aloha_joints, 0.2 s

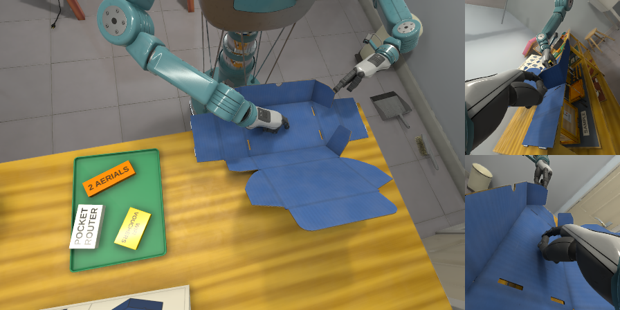R joints 47 33 -60 88 81 -46 -43, 473 -57 816, 5 20 -98, 25 95 20, 0, tips 33 78 95, 29 110 121, 6 41 64. L joints -4 37 0 112 90 -54 -71, 409 210 862, 34 -37 -87, -34 81 -47, 0, tips 33 -78 95, 29 -110 121, 6 -40 64. Torso joints 318. Base. Camera 719 -303 1449, -28 19 -94, 23 97 12
[-0.068, 0.638, -0.006, 1.950, 1.566, -0.945, -1.233, 0.00, 0.033, -0.078, 0.095, 0.029, -0.110, 0.121, 0.006, -0.040, 0.064, 0.813, 0.569, -1.055, 1.543, 1.408, -0.804, -0.743, 0.00, 0.033, 0.078, 0.095, 0.029, 0.110, 0.121, 0.006, 0.041, 0.064, 0.318, 0.000, 0.000, 0.000]

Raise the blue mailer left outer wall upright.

[-0.237, 0.544, 0.131, 1.924, 1.709, -0.922, -1.474, 0.00, 0.033, -0.078, 0.095, 0.029, -0.111, 0.121, 0.006, -0.040, 0.064, 0.819, 0.561, -1.073, 1.535, 1.378, -0.817, -0.725, 0.00, 0.032, 0.078, 0.095, 0.029, 0.100, 0.124, 0.006, 0.041, 0.064, 0.318, 0.000, 0.000, 0.000]
